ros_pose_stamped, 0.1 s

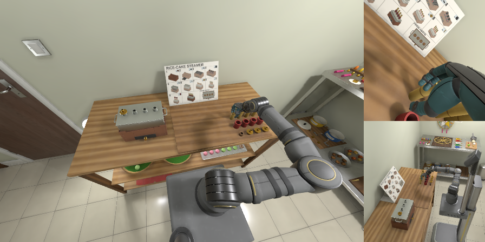R 450 -291 131, 1 0 -100, 99 -15 1, 32, tips 12 17 105, 20 62 106, 5 62 105. Base. Camera 13 142 711, 61 -12 -78, -20 -98 0
pose: {position: {x: 0.4499, y: -0.2910, z: 0.1308}, orientation: {x: 0.758, y: 0.652, z: 0.006, w: 0.002}}
gripper: {position: 0.0322}
thumb: {thumb_x: 0.0124, thumb_y: 0.0171, thumb_z: 0.1046}
index: {index_x: 0.0197, index_y: 0.0621, index_z: 0.1058}
middle: {middle_x: 0.0051, middle_y: 0.0617, middle_z: 0.1055}
base: {forward: 0.0000, left: 0.0000, turn_left: 0.000}

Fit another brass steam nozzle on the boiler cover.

pose: {position: {x: 0.4035, y: -0.3443, z: 0.1176}, orientation: {x: 0.783, y: 0.621, z: 0.000, w: 0.002}}
thumb: {thumb_x: 0.0124, thumb_y: 0.0166, thumb_z: 0.1046}
index: {index_x: 0.0197, index_y: 0.0625, index_z: 0.1057}
middle: {middle_x: 0.0051, middle_y: 0.0618, middle_z: 0.1054}
base: {forward: 0.0000, left: -0.0001, turn_left: 0.000}
